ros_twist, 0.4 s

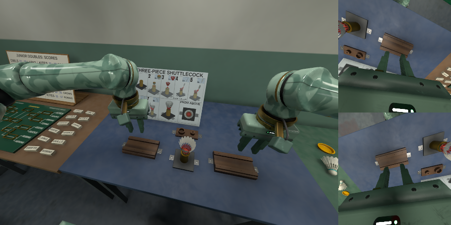R 400 -190 1030, -1 0 -100, 4 100 0, 30. L 402 189 1031, 1 -1 -100, -15 99 -1, 30. Base. Camera 160 17 1352, 73 15 -66, 20 -98 0

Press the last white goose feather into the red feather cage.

finished: true
